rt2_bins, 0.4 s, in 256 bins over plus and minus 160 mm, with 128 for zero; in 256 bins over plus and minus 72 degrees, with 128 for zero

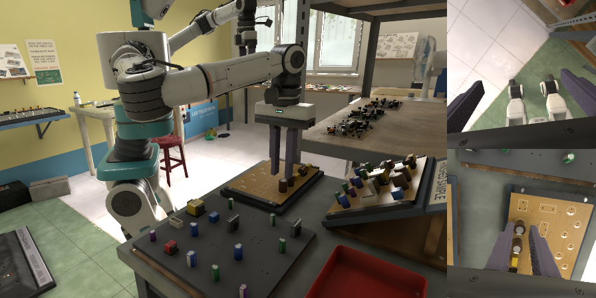R 399 -465 939, 0 0 -100, -66 75 0, 25. L 439 39 1119, 0 0 -100, 0 -100 0, 128. Base. Camera 170 -1041 1217, 14 93 -34, 99 -16 -4

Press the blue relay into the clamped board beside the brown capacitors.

0 65 101 130 128 128 128 205 128 128 128 128 128 128 0 128 128 128
